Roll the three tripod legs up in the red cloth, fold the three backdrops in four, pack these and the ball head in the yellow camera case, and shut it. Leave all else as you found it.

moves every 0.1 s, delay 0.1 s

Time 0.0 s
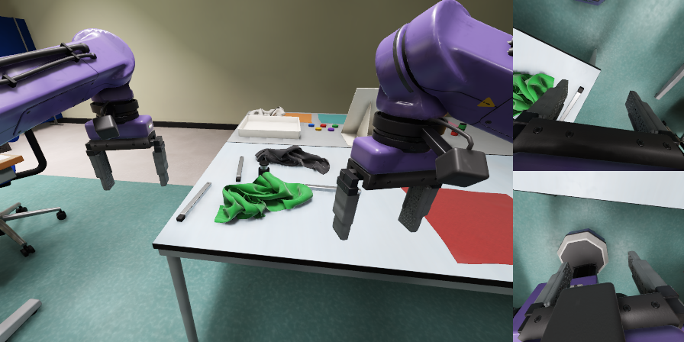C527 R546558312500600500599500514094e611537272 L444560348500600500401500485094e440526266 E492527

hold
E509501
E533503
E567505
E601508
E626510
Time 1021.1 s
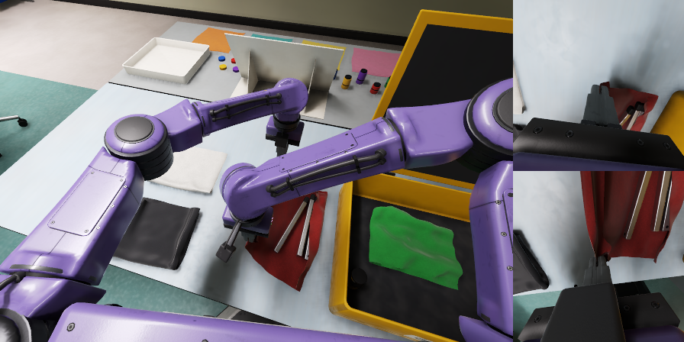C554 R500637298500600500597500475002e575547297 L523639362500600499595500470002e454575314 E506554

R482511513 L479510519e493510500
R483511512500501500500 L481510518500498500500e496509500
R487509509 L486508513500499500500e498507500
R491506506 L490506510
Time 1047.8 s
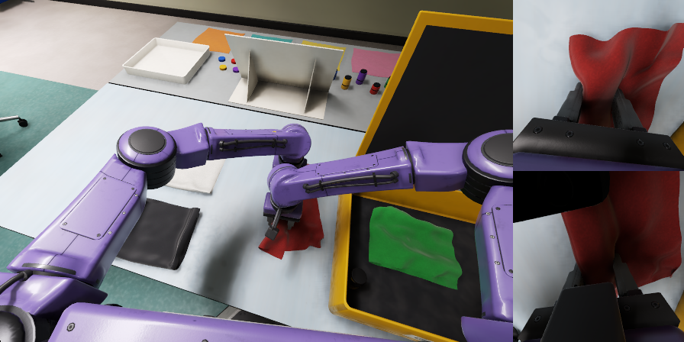C554 R521661316501600501598499480046e593567297 L528662348501600500598499480046e455581314 E506554

hold
L500501500500500500504
R499501500500499501490 L500501500500500500490
R499501500500499501490
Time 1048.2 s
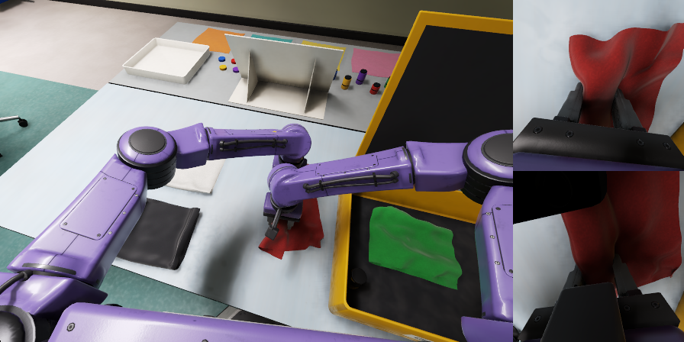C554 R521661316501600501598499479045e593567297 L528662348500600500598500480045e455581314 E506554

R499501500500499501490
hold
hold
hold
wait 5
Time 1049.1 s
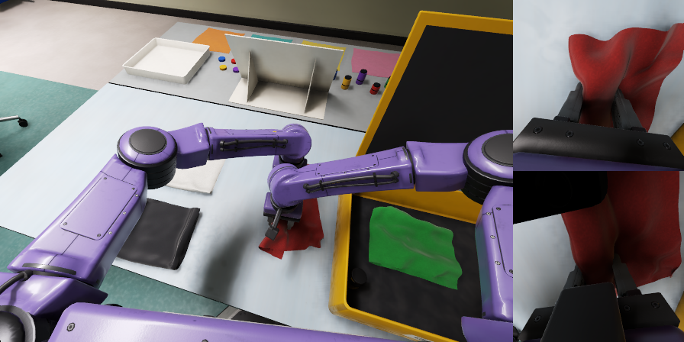C554 R521661316501600501598499479044e593567297 L528662348500600500598500480045e456581314 E506554

hold
hold
hold
hold
hold
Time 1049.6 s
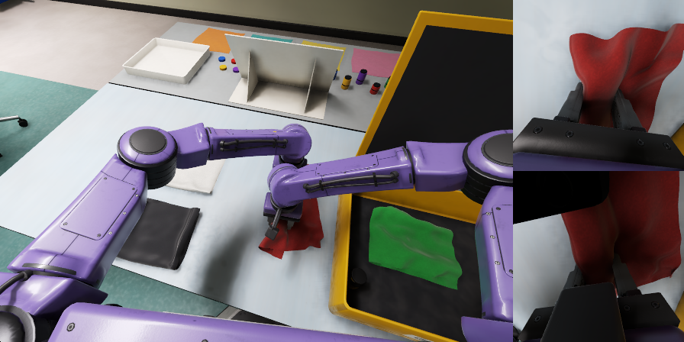C554 R521661316501600501598499479044e593567297 L528662348500600500598500480045e456581314 E506554

hold
R499500501 L501500500
R499499501 L500499500
R500497501 L500497501
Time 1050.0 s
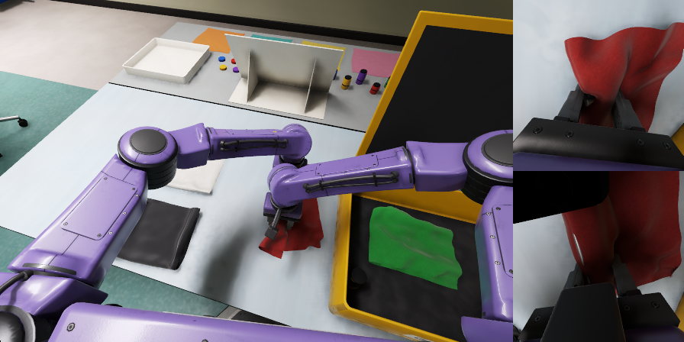C554 R521661316501600500598499479044e593567297 L528662348500600500598500480045e456581314 E506554

R500494501 L500494501
R499491501 L499491501
R498489501 L498488500
R496487501 L496486501
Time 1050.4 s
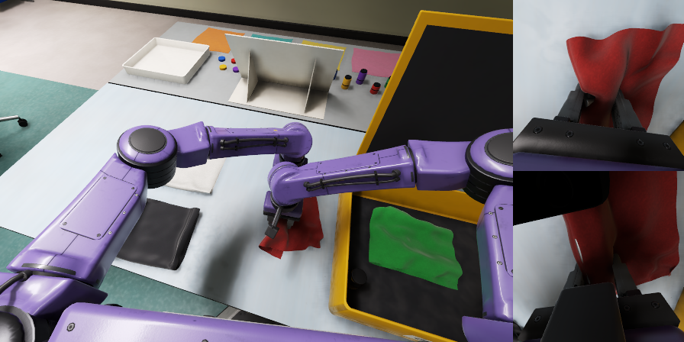C554 R521660316500600500598500479044e593566297 L528660348500600499598500480045e456580313 E506554

R494485502 L494485501
R490483503e495493501 L490483503
R486482504e492494502 L485482504
R481481505e486495504 L481481505
